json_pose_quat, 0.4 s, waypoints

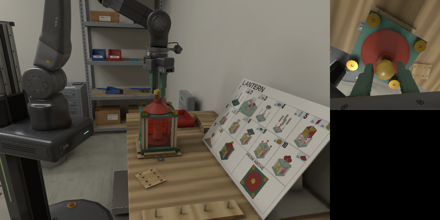R 491 48 226, 0 0 -100, 84 -54 0, 37. Base. Camera 688 -660 406, -22 92 -32, 97 24 3
{"arm": {"position": [0.491, 0.048, 0.226], "rotation": [0.000, -0.877, -0.480, 0.000], "gripper": 0.037}, "base": [0.000, 0.000, 0.000]}

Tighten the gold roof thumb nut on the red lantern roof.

{"arm": {"rotation": [0.001, -0.587, -0.809, 0.001]}}
